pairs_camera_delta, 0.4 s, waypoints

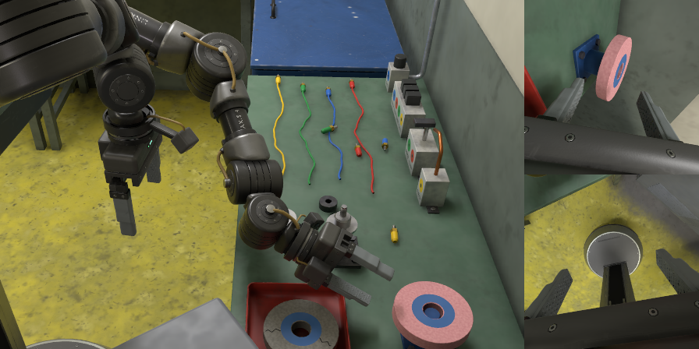R -180 38 894, -1 78 62, -16 61 -77, 110. L 183 181 979, 87 49 -4, 34 -65 -68, 70. Camera 842, 1 -78 -62

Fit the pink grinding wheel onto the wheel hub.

R: position x=+0 y=+0 z=+0 | L: position x=+53 y=+25 z=-8 rotation rx=-2.9 ry=+4.7 rz=-6.0
